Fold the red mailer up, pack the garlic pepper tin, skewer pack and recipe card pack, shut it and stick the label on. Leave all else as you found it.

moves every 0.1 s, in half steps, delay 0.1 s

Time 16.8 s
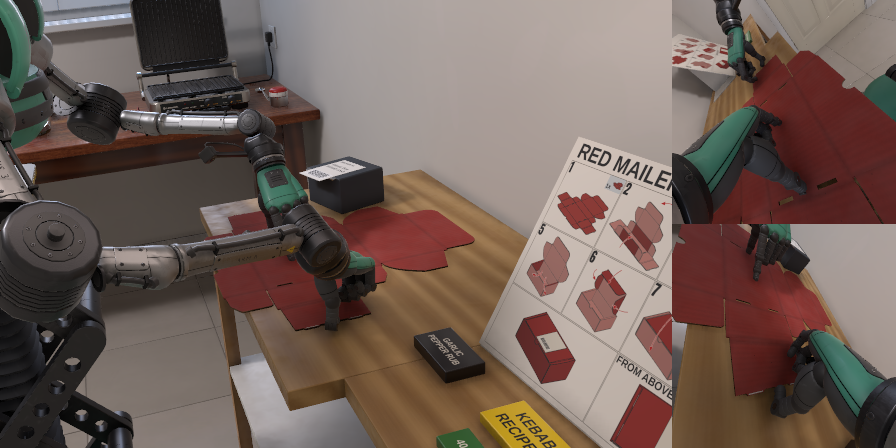C521 R490636504504599510528489595031t514515607i516578607m506544574r490540566l478539560e422572423 L466632569506600502465500594069t515511624i516397625m506457574r490460566l479461560e378577615

R500490504
R499486507 Li500497498
R499484507t504502499
R498484510 Lt500491502
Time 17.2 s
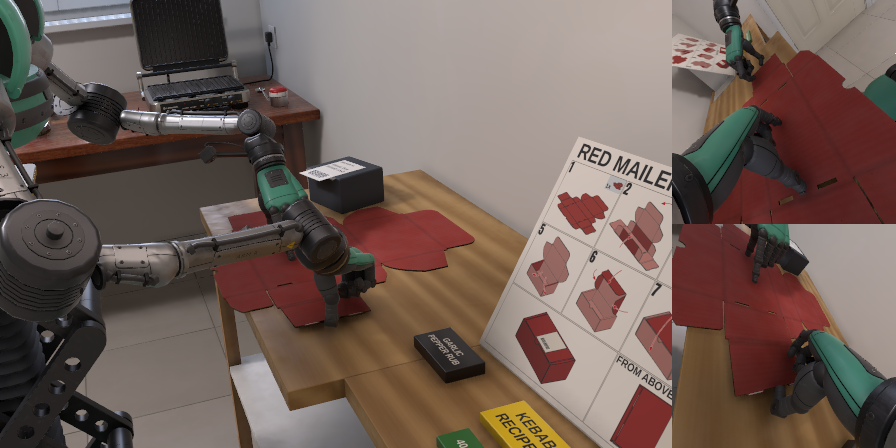C521 R490634504504599510528489595031t514515608i516578607m506544574r490540566l478539560e422571423 L466632569506600503465500594069t516510624i516397625m506457574r490460566l479461560e378577616

R497482512 Li500496498
R495480513t505502498
R496480515501500502500 Li499495498
R495480518t505503498 Lt500490503
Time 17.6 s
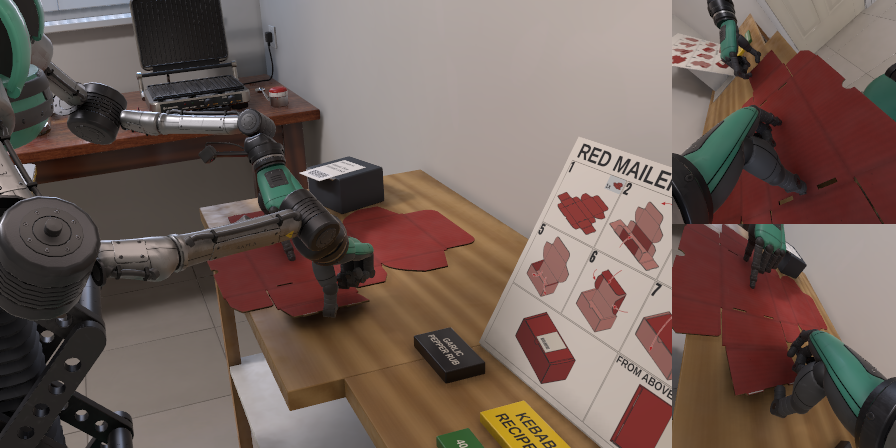C521 R490630505504599510528489595030t515515607i516578607m506544574r490540566l478539560e423570422 L466632569506600503465499594069t515511623i515396624m506457574r490460566l479461560e378577616

R492480521 Li500495497
R492482524
R491484527t505502499 Lt500493502i500497499
R491484528 Li500505502m500500499r500500499l500500499
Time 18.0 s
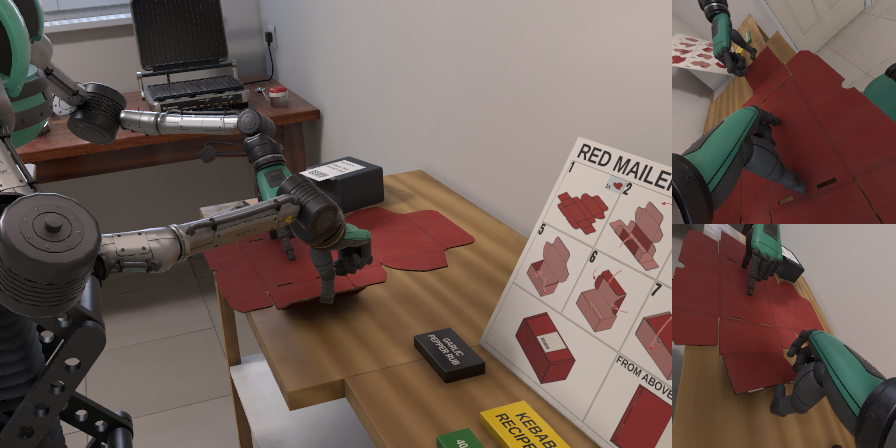C521 R489626507504599510528489595030t515516607i516578607m506544574r490540566l478539560e424569422 L465632569506600503465499594069t515510624i515396624m506457574r490460566l479461560e378577616

R491486531 Li500507502m500500497r500500497l500500497
R489488532 Lt500495502i500506502
R491496527 Lt500495501i500504501m500500497r500500497
Lt500496501i500502501m500500497r500499498l500499498
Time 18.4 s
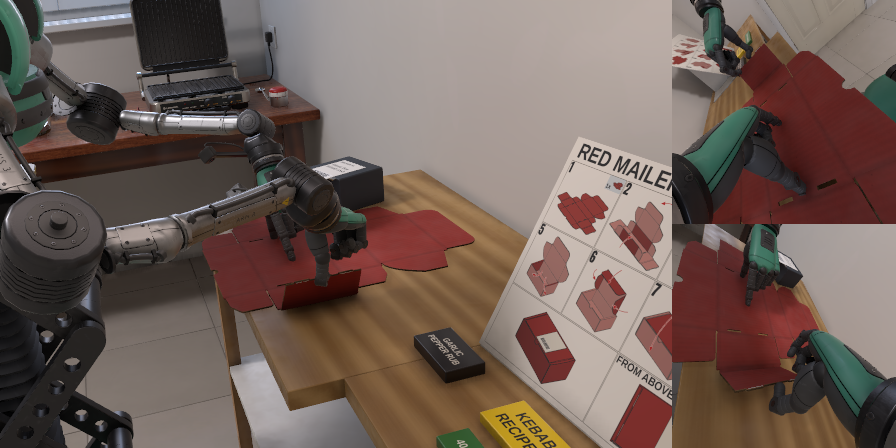C521 R488622511504599510528489595028t517518606i516578607m506544574r490540566l478539560e425569423 L465632569506600502465500594069t515511623i515398625m506457571r490460563l479461557e378577615

Lm500500499l500499499
Rt502499500 Lt500497501r500499500
R496512502t502498500 Li501500500m500500502r500500501l501501501
R490514483503500501500 Lr500500502l501501502
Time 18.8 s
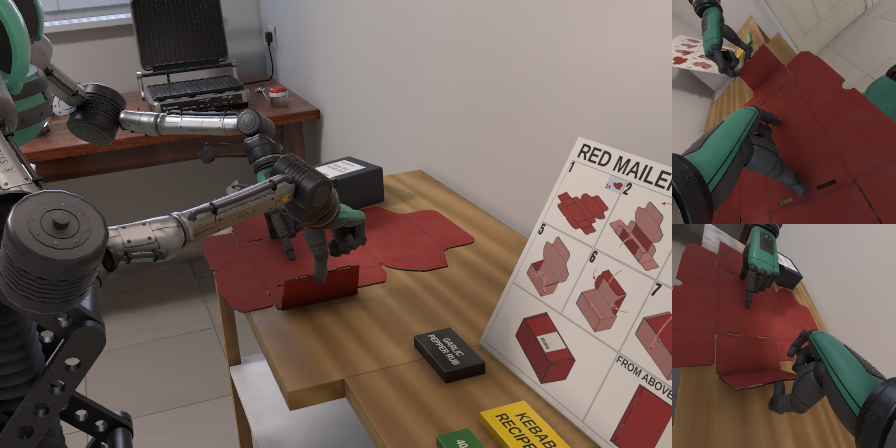C521 R488621511504599510528489595027t517518606i516578607m506544574r490540566l478539560e425569423 L465633569506600502465500594069t515511623i515397625m506457570r490459562l479460556e378577615

R476516465506500499500t502497500 Lm500500502
R451518472 Lt500498501
R428514493t498498500 Lr500500501
R421522516t497499500 Lm500500501l500500501
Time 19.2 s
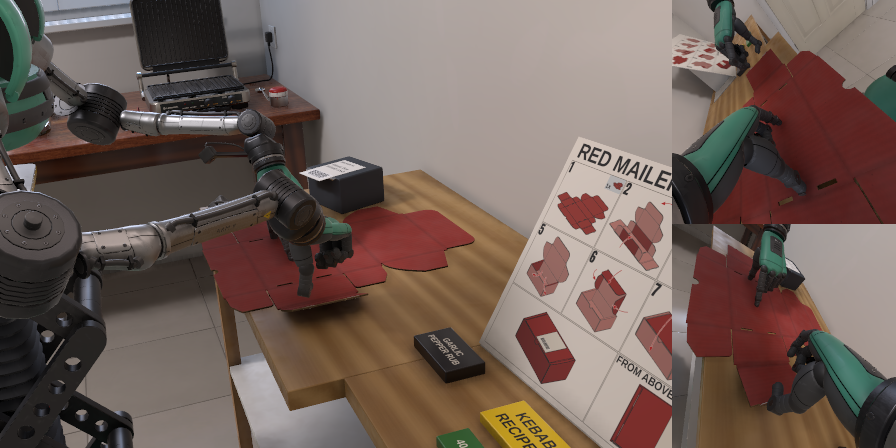C521 R478624507504599513528486595029t519516607i516578607m506544574r490540566l478539560e418566415 L465632569506600502465500594070t515511623i515397624m506457572r490459564l479461558e378577615

R427530528498500501500
R437540539496500502500
R443544543495500503500
R465544533
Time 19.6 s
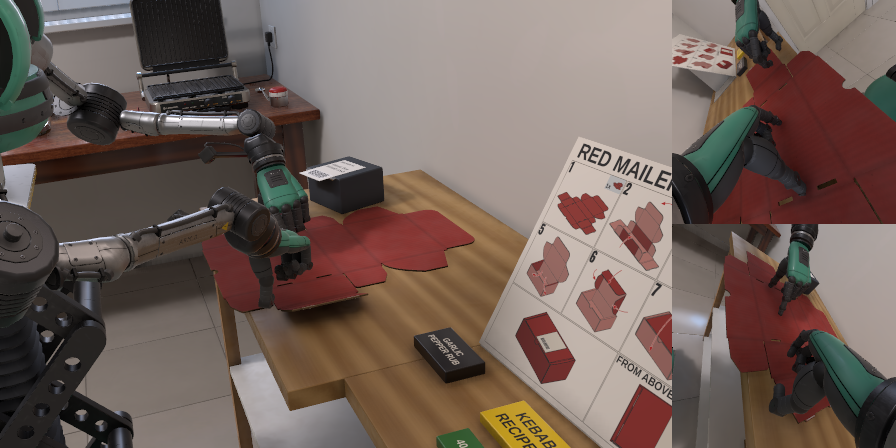C521 R464632514504599511528488595030t516516607i516578607m506544574r490540566l478539560e414570416 L466632569506600502465500594070t515511623i515397624m506457573r490459565l479461559e378577615

R486540518
R499526507
hold
hold
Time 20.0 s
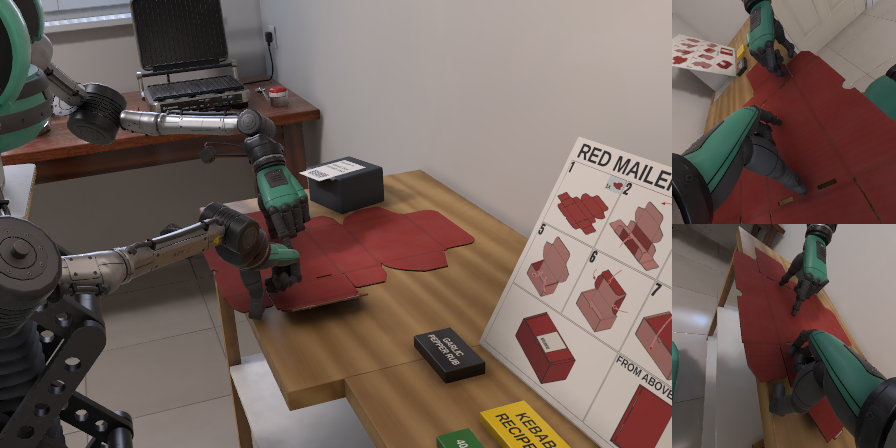C521 R462636516503599510528489595030t516516607i516578607m506544574r490540566l478539560e413573418 L465632569506600502465500594070t515512623i515397624m506457573r490459565l479461559e378577615

hold
R498504510
R494502516
R495502518
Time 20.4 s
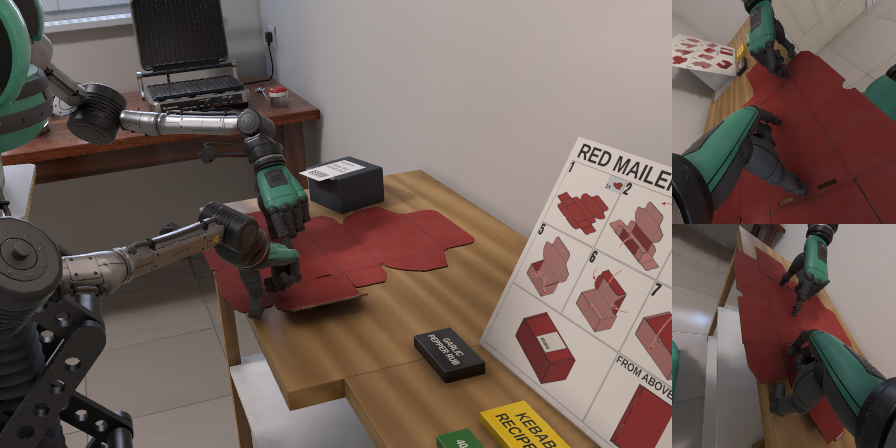C521 R461636517503599510528489595030t516516607i516578607m506544574r490540566l478539560e412574419 L466632569506600502465500594071t515512623i515397624m506457573r490459565l479461559e378577615

R499502512
R498502510
R498500510
R500498509t502502500
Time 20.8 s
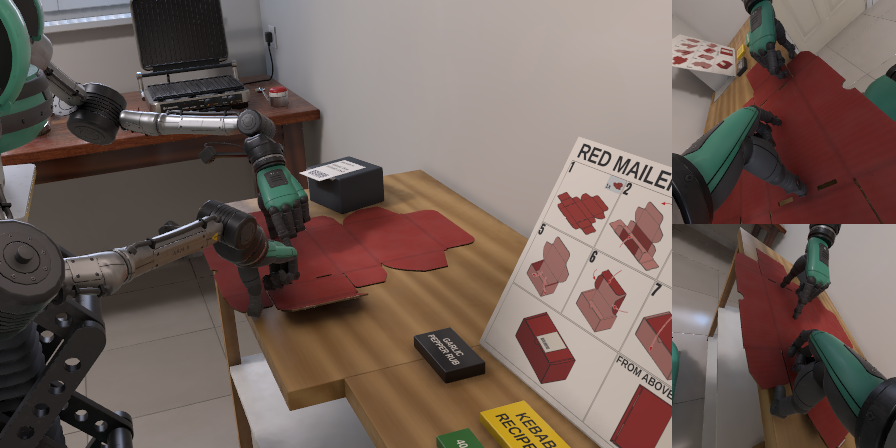C521 R461636518503599510528489596031t514515607i516578607m506544574r490540566l478539560e413575420 L466632569506600502465500594071t515513623i515397625m506457573r490459565l479461559e378577615

R499494507
R500490509t503502499
R500488509t503503498
R500484509
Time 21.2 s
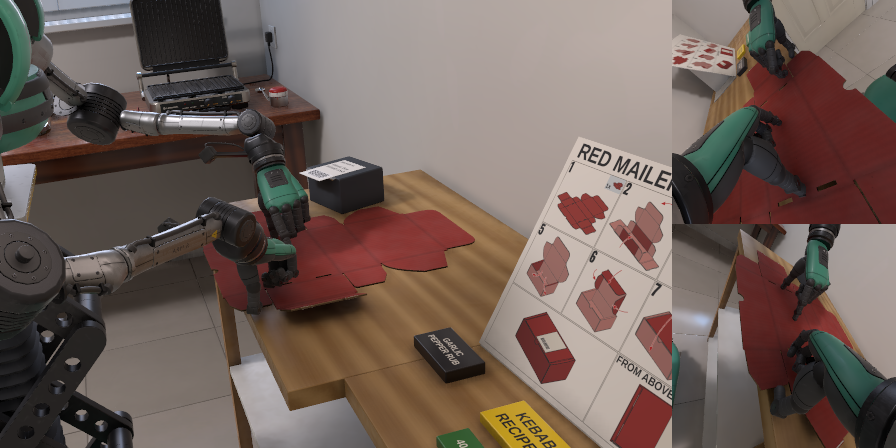C521 R461635519503599510528489596031t515514608i516578607m506544574r490540566l478539560e413575420 L466633569506600502465501594071t514513623i515397625m506457573r490459565l479461559e378577616

R500482509t503503498
R499480512t503503498
R498480514t503503498
R499480516t503503498
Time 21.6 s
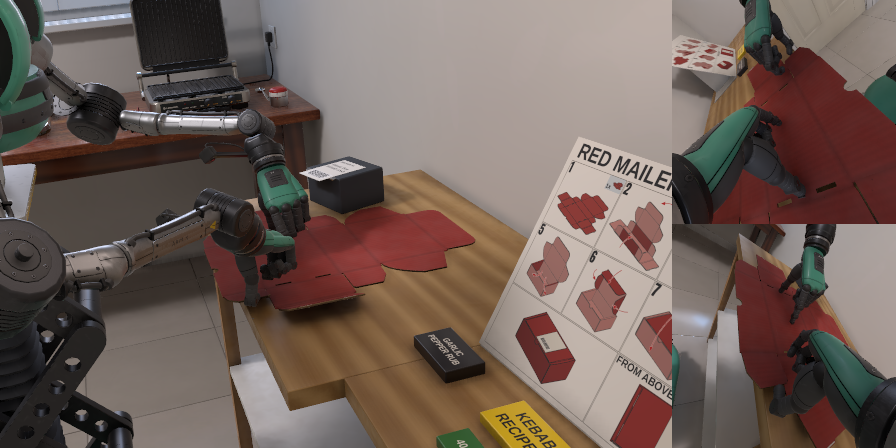C521 R460631519503599510528489596030t516515607i516578607m506544574r490540566l478539560e413574419 L466633569507600501465501594072t513514622i515398625m506457573r490459565l479461559e378577616

R498480519t502503498 L497516499
R496482520
R495484522
hold
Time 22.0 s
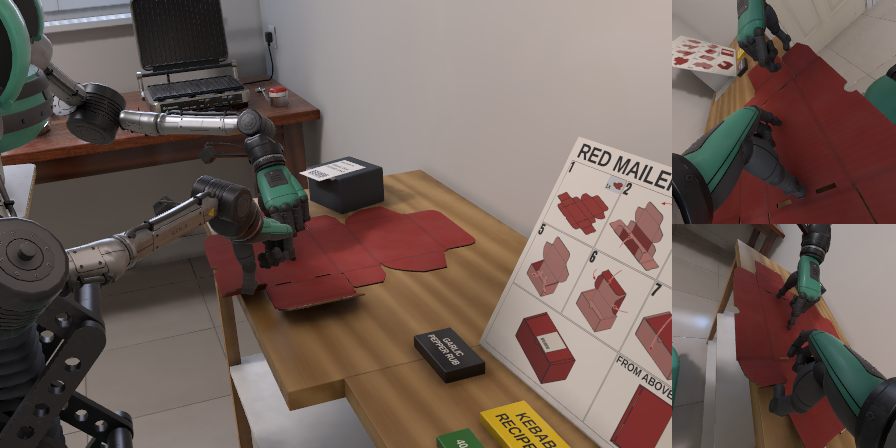C521 R460627522503599510527489596030t516516607i516578607m506544574r490540566l478539560e414574420 L466633569507600501465501594072t512514622i515398625m506457573r490459565l479461559e378577615

R499500512
Rt501502499
hold
R502508504
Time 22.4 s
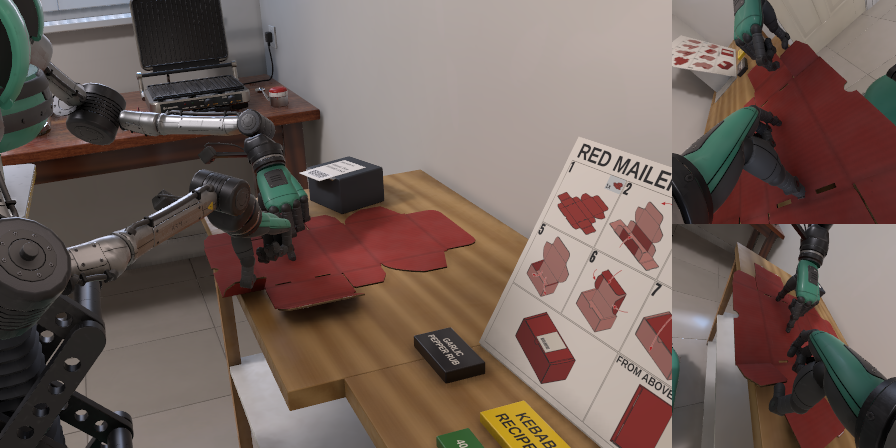C521 R460626522503599510528489596029t517517606i516578607m506544574r490540566l478539560e414574420 L466633569507600501465501594072t512514622i514398625m506457573r490459565l479461559e378577615

R506516488508504498500
R510528471515506495500t501501499
R510544471515506495500
R509550482512502497500t500499500
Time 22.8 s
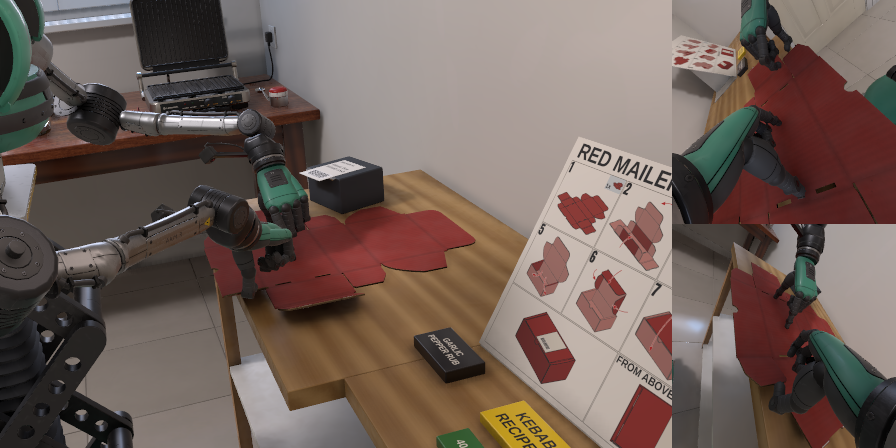C521 R461631518506598517530482594027t517519606i516578607m506544574r490540566l478539560e411572416 L466633569506600501465501594072t512514622i515397625m506457573r490459565l479461559e378577616

R499536507508500498500t499498501
R492510530507500497500
R486476544502500499500
R485454552495500503500t499499500
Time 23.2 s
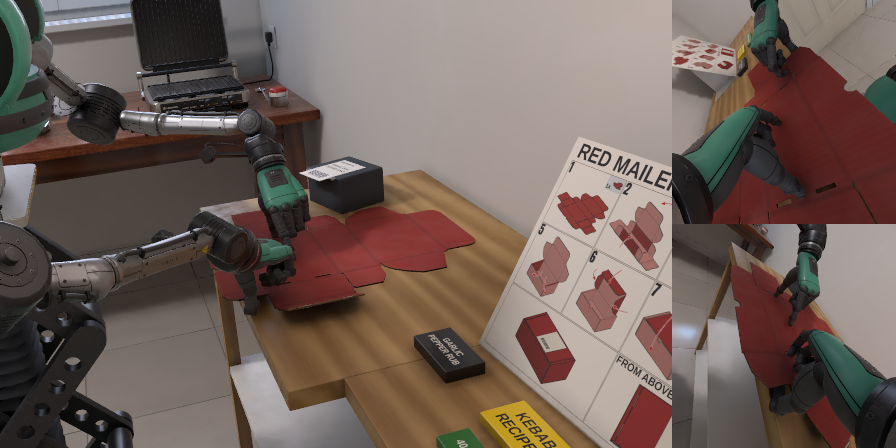C521 R459634523507597522529477593029t516517607i516578607m506544574r490540566l478539560e409575419 L466633569507600501465501594072t512514622i515397625m506457573r490459565l479461559e378577616

R484454563481500507500
R481472576473500508500
R481498580478502506500
R480522574488502503500t501500500
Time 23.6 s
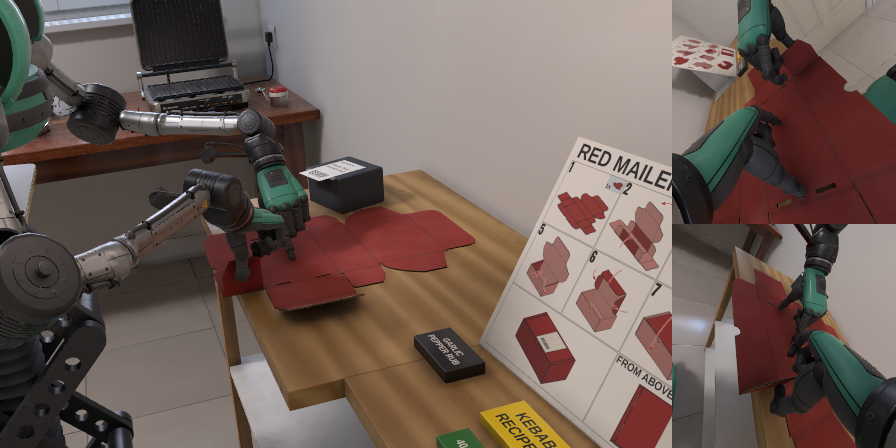C521 R455628537503600508530492595030t515516607i516578607m506544574r490540566l478539560e413584433 L466633569507600501465501594072t512514622i515398625m506457573r490459565l479461559e378577615

R484540554496500502500
R491538531
R503504501t501500500
R508464476
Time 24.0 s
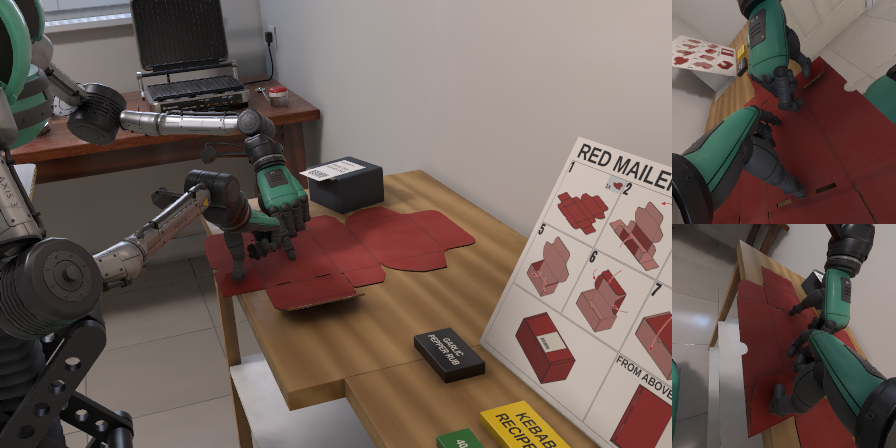C521 R453633544502600506530494595030t516516607i516578607m506544574r490540566l478539560e413587440 L466633569507600501465501594072t512514622i515397625m506457573r490459565l479461559e378577615

R519446447
R525452428
R542460435503500501500
R562466455504500500500
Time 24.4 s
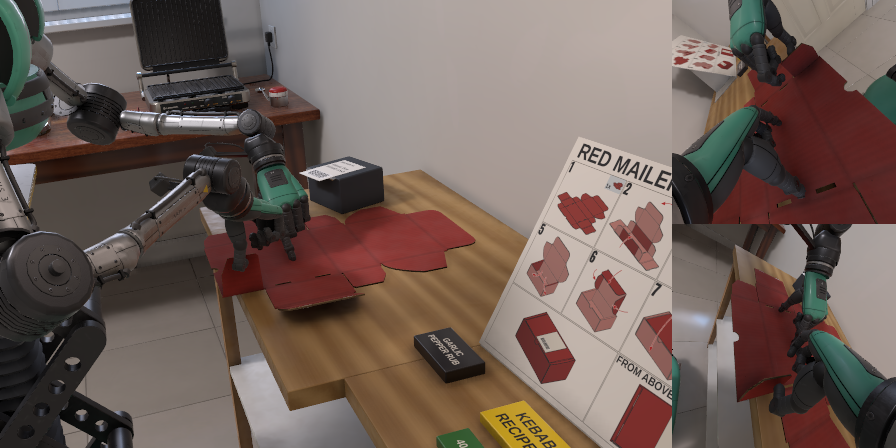C521 R458623532503600507530493595030t516516607i516578607m506544574r490540566l478539560e415581429 L466633569507600501465501594072t512514622i515398625m506457573r490459565l479461559e378577615

R585484473506500499500
R600506483508500498500
R610518489507500497500
R610522494505500497500
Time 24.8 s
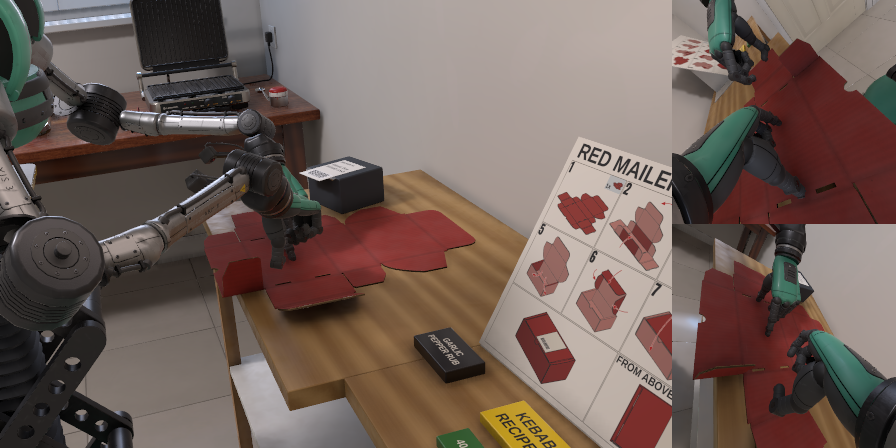C521 R477623528504599512530488595030t516516607i516578607m506544574r490540566l478539560e422578430 L466633569507600501465501594072t512514622i515398625m506457573r490459565l479461559e378577615

R606524500
R605530507
R601538512498500501500
R587546516496500500500
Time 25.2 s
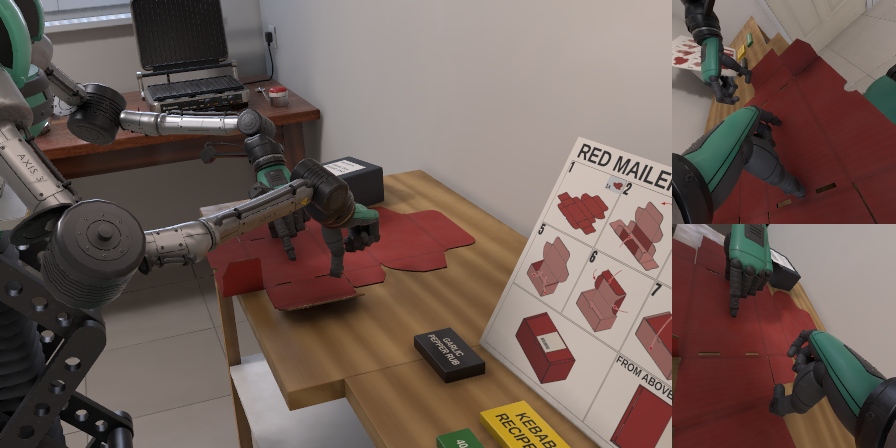C521 R499629529503599513530487595030t516516607i516578607m506544574r490540566l478539560e431577443 L466633569507600501465501594072t512514622i515397625m506457573r490459565l479461559e378577616

R553546514496502500500
R518542509
R502526504
hold
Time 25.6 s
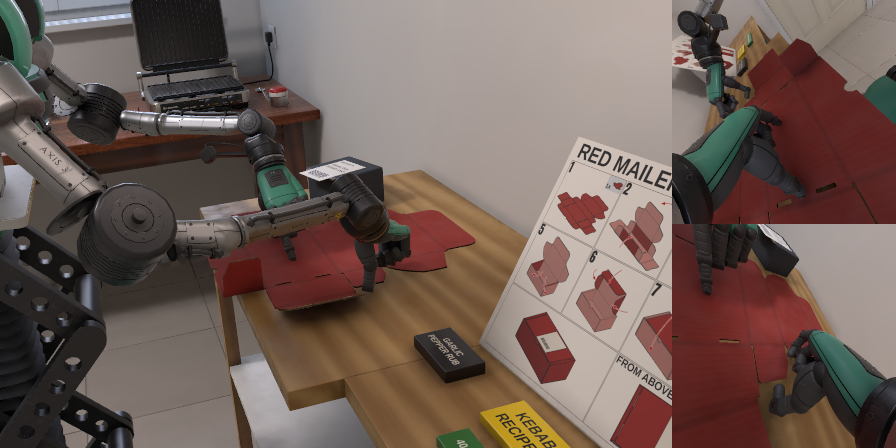C521 R505636530503599511531489595030t516516607i516578607m506544574r490540566l478539560e435577451 L466633569507600501465501594072t513514622i515397625m506457573r490459565l479461559e378577616

hold
R497504508t499500500
R494502514
R494502514
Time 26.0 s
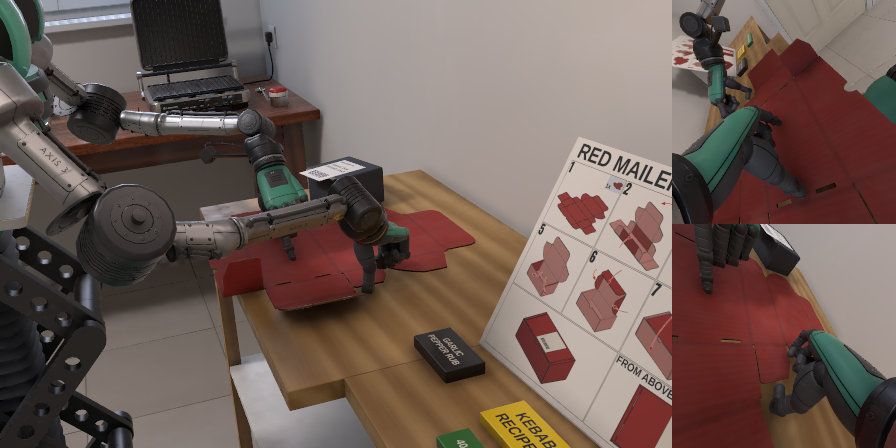C521 R504637532504599511531489595030t515516607i516578607m506544574r490540566l478539560e434578451 L466633569507600501465501594072t512514622i515397625m506457573r490459565l479461559e378577615

R497502508
R499502507t501501500
R499500507t502501500
R498498505
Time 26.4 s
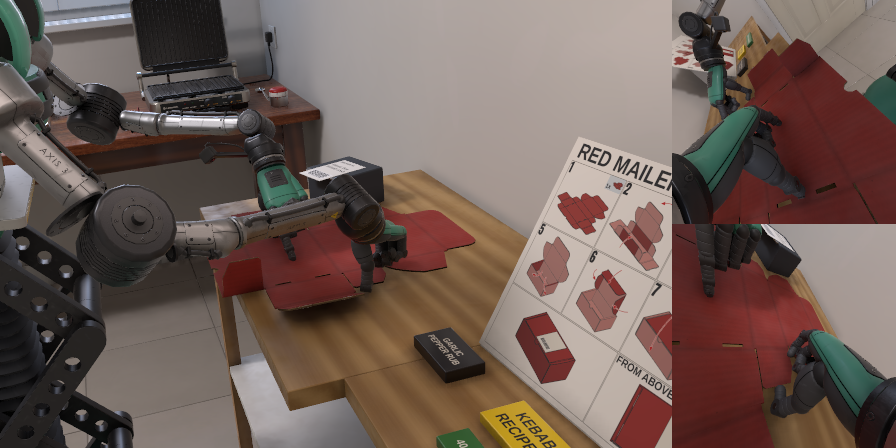C521 R504636532504599510531489595031t514515607i516578607m506544574r490540566l478539560e434578452 L466633569507600501465501594072t512514622i515398625m506457573r490459565l479461559e378577615

R500494504
R499490507t504502499
R499486507
R498486510
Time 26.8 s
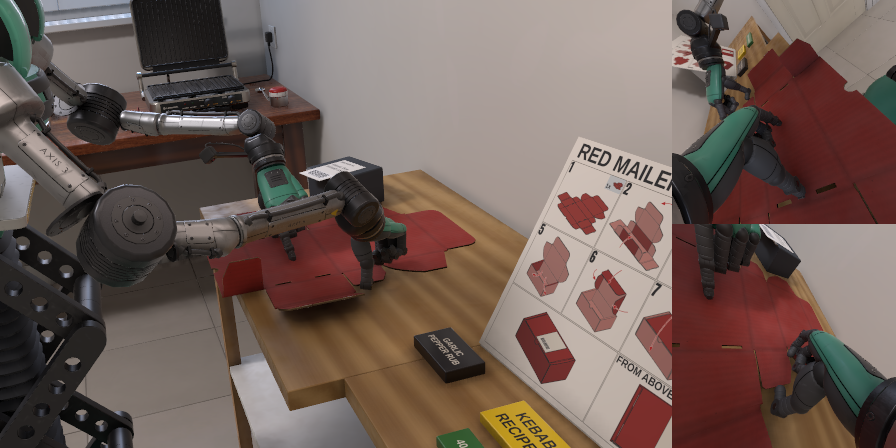C521 R504635532504599510531489595031t514515608i516578607m506544574r490540566l478539560e434578451 L466633569507600501465501594072t513514622i515398625m506457573r490459565l479461559e378577616

R499484512t504502498
R497482512t505502498
R496482515
R495482518
